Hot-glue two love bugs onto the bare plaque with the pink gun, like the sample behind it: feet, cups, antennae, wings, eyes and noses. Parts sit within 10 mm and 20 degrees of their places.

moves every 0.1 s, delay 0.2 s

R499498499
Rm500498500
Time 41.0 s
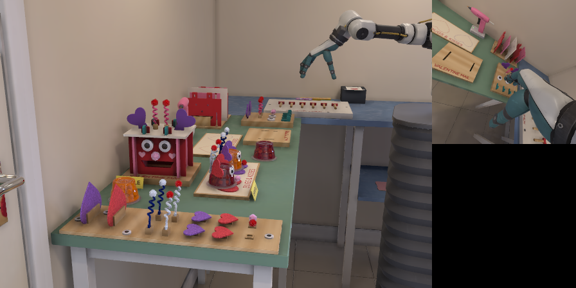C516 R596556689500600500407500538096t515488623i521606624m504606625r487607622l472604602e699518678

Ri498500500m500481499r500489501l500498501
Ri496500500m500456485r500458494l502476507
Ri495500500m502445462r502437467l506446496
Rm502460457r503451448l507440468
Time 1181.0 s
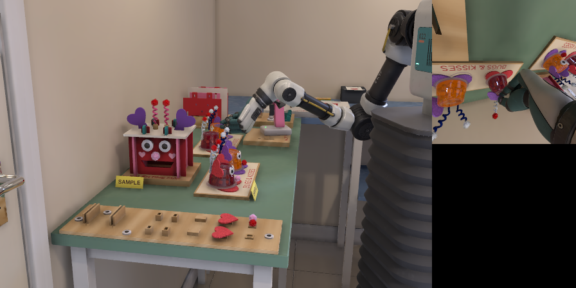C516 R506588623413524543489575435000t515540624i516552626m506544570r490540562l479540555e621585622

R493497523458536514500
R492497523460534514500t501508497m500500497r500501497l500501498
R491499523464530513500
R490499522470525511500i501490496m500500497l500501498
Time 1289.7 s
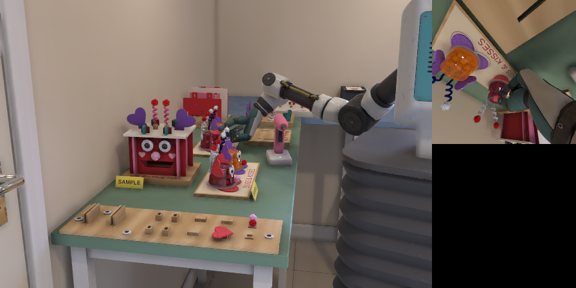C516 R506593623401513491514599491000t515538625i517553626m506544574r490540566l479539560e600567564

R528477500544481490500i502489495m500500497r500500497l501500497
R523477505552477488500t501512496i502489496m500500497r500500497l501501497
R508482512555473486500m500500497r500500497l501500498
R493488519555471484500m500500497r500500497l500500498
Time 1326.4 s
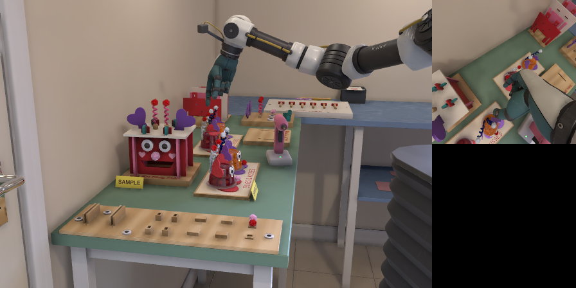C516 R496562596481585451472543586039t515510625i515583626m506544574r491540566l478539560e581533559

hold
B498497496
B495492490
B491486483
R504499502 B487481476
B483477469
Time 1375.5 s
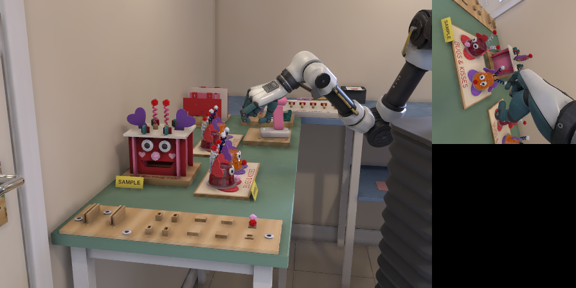C516 R527577577467589532414486450018t517524606i517569607m506544574r490540566l479539559e624583593

R500499498t500502500i499500500m499500500r500501500l500499500
R499499497m499500500
Ri499504501m500500501
Ri500501500
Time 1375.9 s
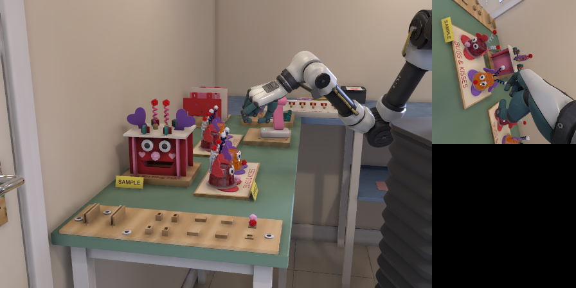C516 R527577577467589532414486450013t517527605i517566607m506544574r490540566l478539559e624583593

hold
hold
B500503503
B500512511
B500526522
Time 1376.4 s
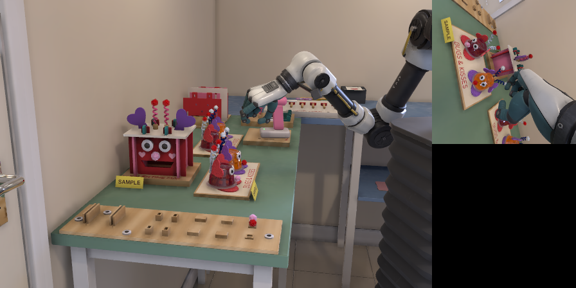C516 R526577576467589532415486450015t517526606i517569608m506544574r490541566l478539560e623583591

B499539534
B498551544
B498559551
R501498498 B497564555
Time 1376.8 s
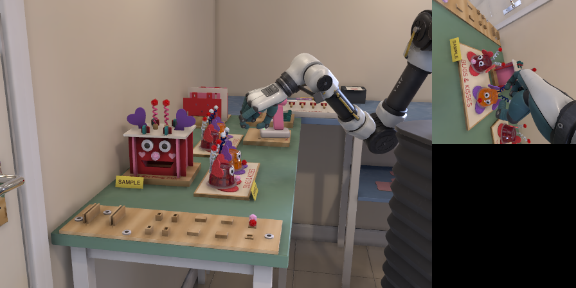C516 R524577557465589530418486444016t517526606i517569608m506544574r490541566l478539560e620584579

B497565556
B497562554
B498556550
B498548543
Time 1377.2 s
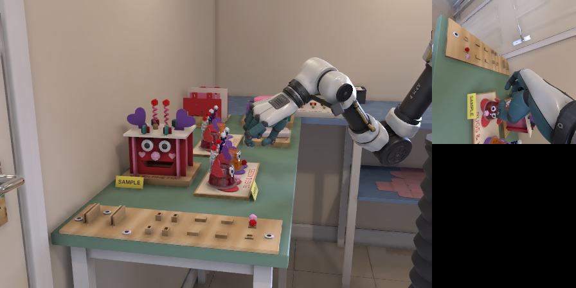C516 R525577504460589524429486431015t517526606i517569608m506544574r490541566l478539560e616583543

B498537533
R500499502499500500500 B499525521
B500511509
hold
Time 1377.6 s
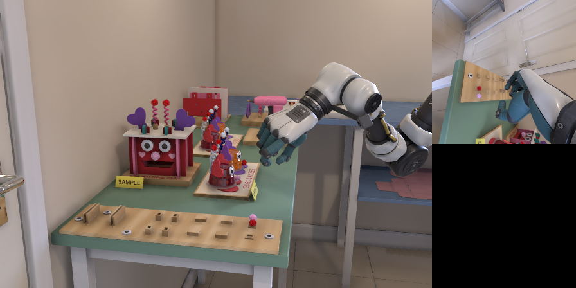C516 R530577477458589520436487424015t517526606i517569608m506544574r490541566l478539560e616583527

hold
hold
hold
hold
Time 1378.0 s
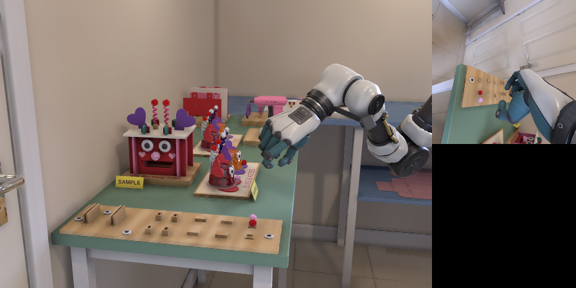C516 R529577477458589518436486424015t517526606i517569608m506544574r490541566l478539560e616582524

hold
hold
hold
R499505495498500496500
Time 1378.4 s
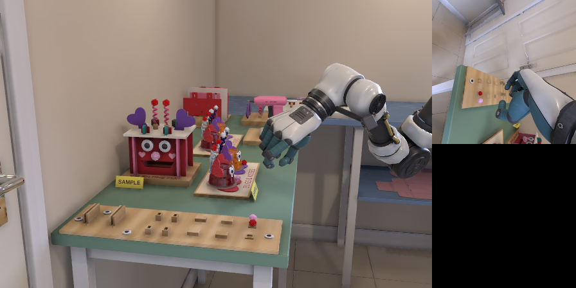C516 R530577476458589519437486424015t517526606i517569608m506544574r490541566l478539560e616583523

R497511489496500491500
R496516484495500488500
R495518483494499487500
R495518484494499487500
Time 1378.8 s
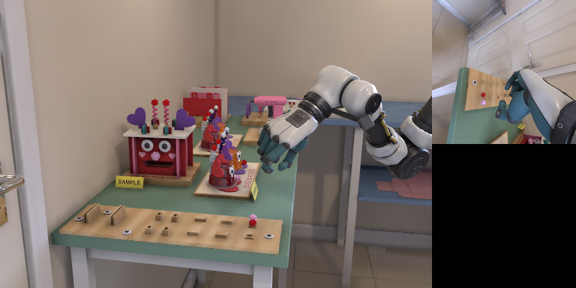C516 R529580474464592516436488424015t517526606i517569608m506544574r490541566l478539560e615583521

R495517485494500487500
R495519484494500486500
R495522482493500485500
R495521482493499485500
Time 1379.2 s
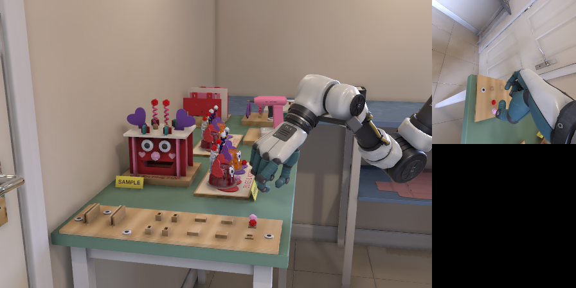C516 R528587467481598508434494425015t517526606i517569608m506544574r490541566l478539560e611583516

R496518485494500488500
R498509491497500493500
R500503496499500497500
hold
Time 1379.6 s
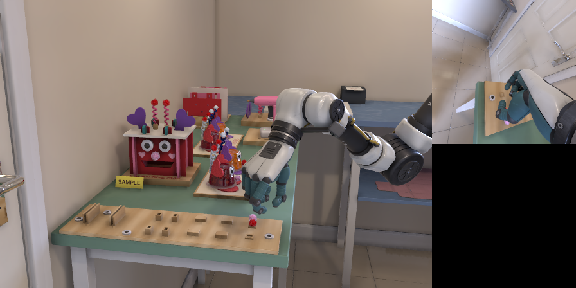C516 R526596461499600500434499425015t517526606i517569608m506544574r490541566l478539560e607582510

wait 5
R501498500
hold
hold
hold
R502509499
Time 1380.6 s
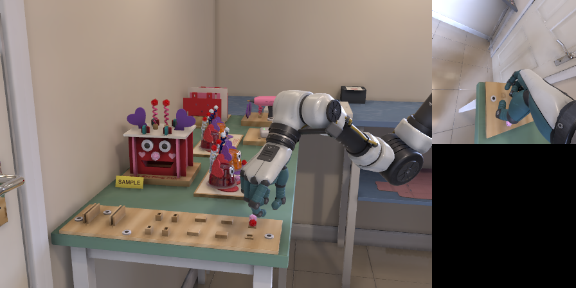C516 R526596461500600500434500425015t517526606i517569608m506544574r490541566l478539560e606582509

R502519499
R502528499
R501527499
R501522499500500501500
R501514499
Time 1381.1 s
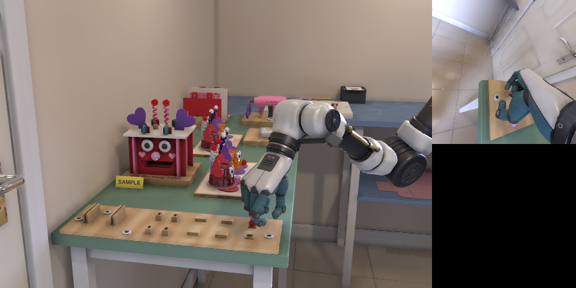C516 R526604461500600500434500425015t517526606i517569608m506544574r490541566l478539560e609584509

R501506499
hold
hold
hold
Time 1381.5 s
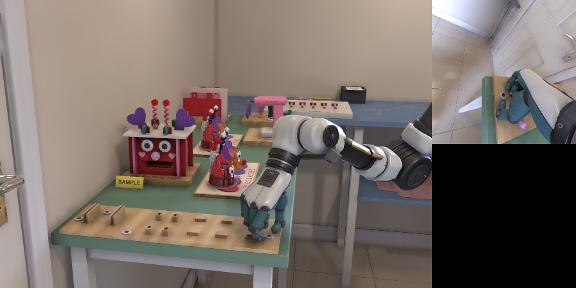C516 R527609461500600500434500425015t517526606i517569608m506544574r490541566l478539560e611585508

R501500500t501511500i501489500
Rt500502500i500498500
R501501500t501504499i501497499m500500497r500500498l501501498
Rt501504498i501497498r500500497
Rm500500497r500500497l501501497
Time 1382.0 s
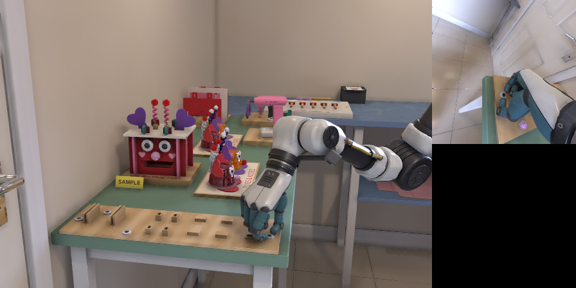C516 R526609461500600500434500425007t517532606i518563607m506544574r490541566l478539560e611585508

Rm500500497r500500497
R501499499t500501500i500498500m500500497r500500497l500500498
Rm500500497r500500497l500500498
R501495499t500502500m500500497
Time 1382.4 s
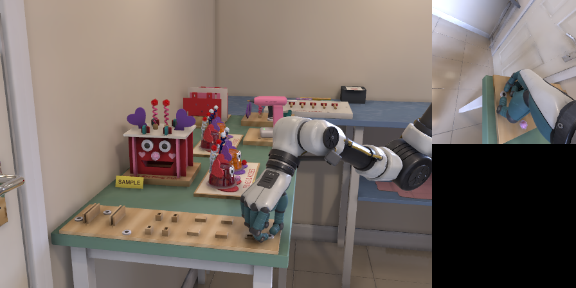C516 R526610461500600500434500425005t518533605i518562606m506544570r490541563l479540556e611585508

R501490499i500497500r500501498l500501499
R500484499
R500480500t500504499i500497499
R501484499i501496498l500500499
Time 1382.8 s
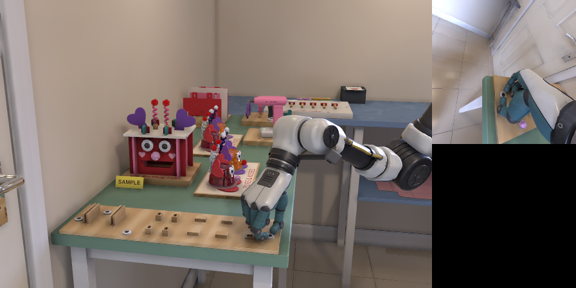C516 R527609461500600500434500425004t518533606i518562607m506544567r490541560l479540554e611585508

Ri500497499m500501498r499501498l500501498
Rt500502499i500498500m500501499l500500499
Rr500501500
Rm500500501r500500501
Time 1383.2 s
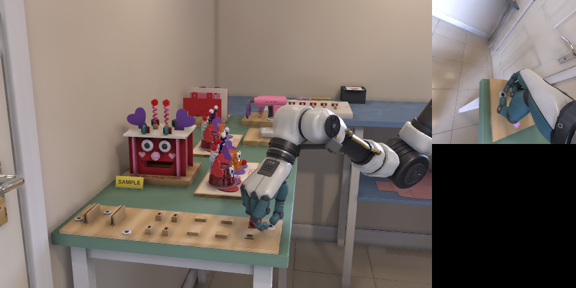C516 R527604461500600500434500425004t517534606i518561607m506544565r490542558l478541553e609584508

R503495504500504499500l501500501
R508490511499510496500
R514481521499518495500
R520471531500524495500
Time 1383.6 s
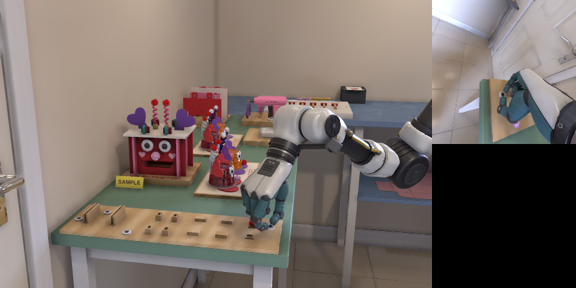C516 R527603461501600500432500427004t517534606i518561608m506545566r490542559l478541553e610584510

R521466539501526498500t500503499i500497498m500499501
R518468543503522501500i501496498
R512477539505517502500t500504499m500500499r500500499l500500499
R506488530505512502500t501505498i501495498m500501498r500500498l500500498
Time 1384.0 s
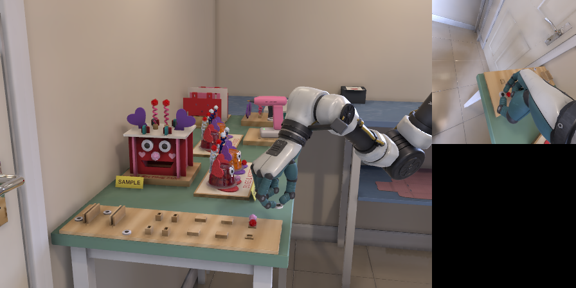C516 R534593474505600499414504450004t517534606i518561608m506544566r490542559l479541554e612579528

R502496518504508501500t501506497i501495497m500501497r500501498l500501498
Rr500501498
hold
Rt500504498i500496498
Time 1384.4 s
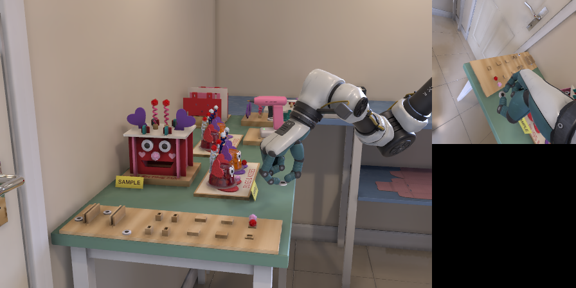C516 R536589484502600503407503463004t518534607i518561608m506545564r490542557l478541552e613573539

R500499499t500503499i500497499m500500501r500500501l501499501
Rm500500502r500499502
Rm500499502l501499502 B499498500
Rm500499502 B497494500
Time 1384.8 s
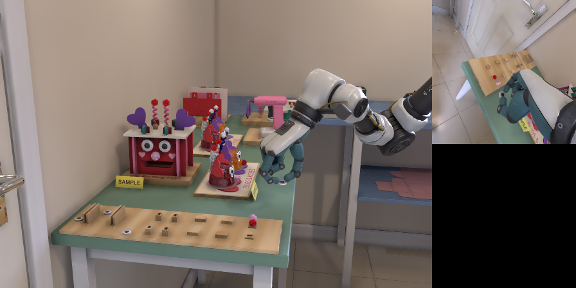C516 R536589485503600504407504464004t518534606i518561607m506545564r490543557l478542552e613573539

B494490500
B491486500
B488482501
B486478501
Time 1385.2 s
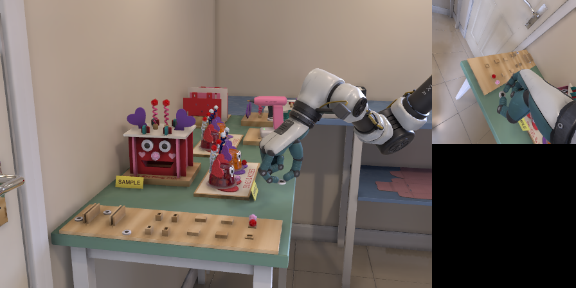C516 R535589487503600504407504464004t518534607i518561608m506544566r490542558l479541553e613573541

B484474501
B482471500
B480468501
B479466501
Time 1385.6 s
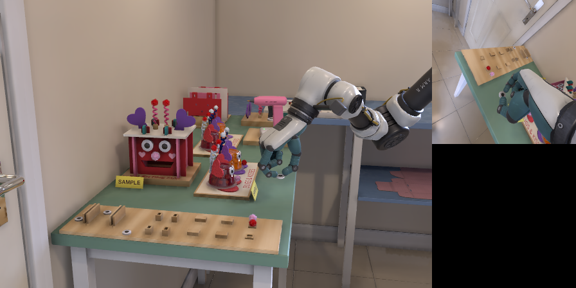C516 R536589499503600504407504463004t518534607i518561608m506544566r490542558l479541553e613573555

B477464501
B476462501
B475460501
B475459501
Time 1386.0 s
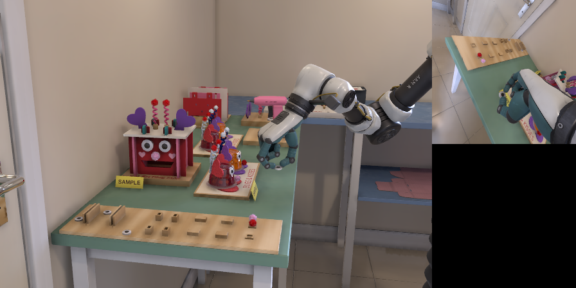C516 R537589513503600504407504463004t518534607i518561608m506544566r490542558l479541553e614573567

B475459501
B475459501
B475459501
B475460501
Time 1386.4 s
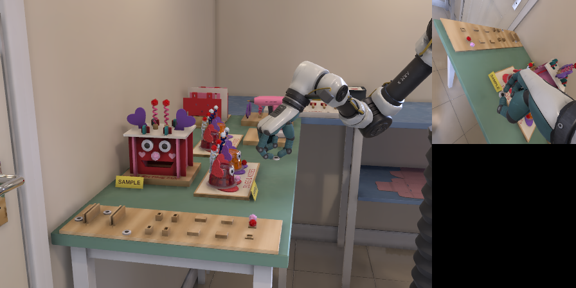C516 R538589532503600504407504463004t518534607i518561608m506544566r490542558l479541553e615573587

B476461501
B477463501
B478465501
B480469500
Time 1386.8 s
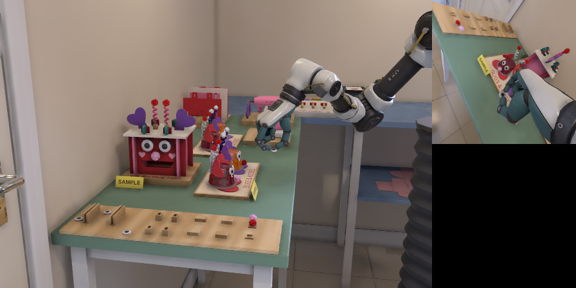C516 R538589551503600504407504463004t518534607i518561608m506544566r490542558l479541553e615573605

B482471500
B484474501
B486477501
B488481501
